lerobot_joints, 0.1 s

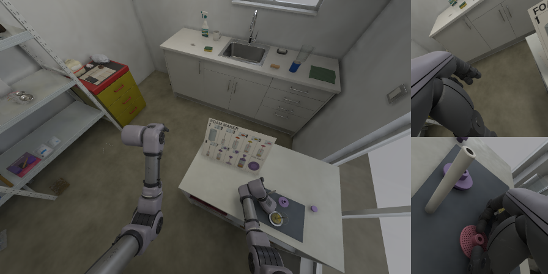R joints 11 -3 52 -35 -90 128, 360 -343 8, -8 -1 -100, -50 -87 5, 10, tips 15 27 108, 22 62 110, 5 43 74, -11 40 66, -27 38 59. L joints 23 -1 107 -1 -93 0, 564 264 342, 0 0 -100, -100 0 0, 96, tips 15 12 123, 26 -105 124, 5 -106 125, -16 -106 122, -40 -102 103. Torso joints 693. Base. Camera 229 8 942, 53 6 -85, 11 -99 0
{"right_j1.pos": 11.0, "right_j2.pos": -3.5, "right_j3.pos": 52.4, "right_j4.pos": -34.9, "right_j5.pos": -90.3, "right_j6.pos": 128.3, "right_grip.pos": 11, "right_thumb_x.pos": 15.2, "right_thumb_y.pos": 27.2, "right_thumb_z.pos": 108.3, "right_index_x.pos": 22.2, "right_index_y.pos": 62.1, "right_index_z.pos": 109.8, "right_middle_x.pos": 5.0, "right_middle_y.pos": 43.3, "right_middle_z.pos": 74.3, "right_ring_x.pos": -11.3, "right_ring_y.pos": 39.9, "right_ring_z.pos": 65.8, "right_little_x.pos": -27.1, "right_little_y.pos": 37.7, "right_little_z.pos": 59.2, "left_j1.pos": 23.4, "left_j2.pos": -1.3, "left_j3.pos": 106.8, "left_j4.pos": -1.3, "left_j5.pos": -93.2, "left_j6.pos": -0.4, "left_grip.pos": 100, "left_thumb_x.pos": 15.0, "left_thumb_y.pos": 12.0, "left_thumb_z.pos": 123.1, "left_index_x.pos": 25.9, "left_index_y.pos": -105.4, "left_index_z.pos": 124.4, "left_middle_x.pos": 5.0, "left_middle_y.pos": -106.2, "left_middle_z.pos": 125.3, "left_ring_x.pos": -16.1, "left_ring_y.pos": -106.3, "left_ring_z.pos": 121.7, "left_little_x.pos": -39.7, "left_little_y.pos": -102.0, "left_little_z.pos": 103.2, "t1.pos": 692.6, "forward.pos": 0.0, "left.pos": 0.0, "turn_left.pos": 0.0}

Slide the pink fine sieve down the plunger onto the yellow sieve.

{"right_j1.pos": 11.0, "right_j2.pos": -3.4, "right_j3.pos": 52.4, "right_j4.pos": -34.8, "right_j5.pos": -90.2, "right_j6.pos": 128.3, "right_grip.pos": 6, "right_thumb_x.pos": 15.3, "right_thumb_y.pos": 30.2, "right_thumb_z.pos": 108.3, "right_index_x.pos": 21.2, "right_index_y.pos": 57.1, "right_index_z.pos": 109.8, "right_middle_x.pos": 5.0, "right_middle_y.pos": 43.3, "right_middle_z.pos": 74.4, "right_ring_x.pos": -11.5, "right_ring_y.pos": 40.0, "right_ring_z.pos": 65.5, "right_little_x.pos": -27.3, "right_little_y.pos": 37.6, "right_little_z.pos": 58.9, "left_j1.pos": 23.4, "left_j2.pos": -1.3, "left_j3.pos": 106.8, "left_j4.pos": -1.3, "left_j5.pos": -93.2, "left_j6.pos": -0.4, "left_grip.pos": 100, "left_thumb_x.pos": 15.0, "left_thumb_y.pos": 12.0, "left_thumb_z.pos": 123.1, "left_index_x.pos": 25.9, "left_index_y.pos": -105.4, "left_index_z.pos": 124.4, "left_middle_x.pos": 5.0, "left_middle_y.pos": -106.2, "left_middle_z.pos": 125.3, "left_ring_x.pos": -16.1, "left_ring_y.pos": -106.3, "left_ring_z.pos": 121.7, "left_little_x.pos": -39.7, "left_little_y.pos": -102.0, "left_little_z.pos": 103.2, "t1.pos": 692.5, "forward.pos": 0.1, "left.pos": -0.1, "turn_left.pos": 0.0}
